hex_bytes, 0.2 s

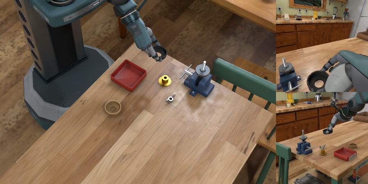R 86 1008 856, 59 81 3, 5 0 -100, 32, tips 15 15 124, 15 78 125, 7 44 63. Camera 1165, 1 83 56, 100 -2 0

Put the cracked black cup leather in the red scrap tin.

5AA7988027CC798831D40800800800800800800800800800
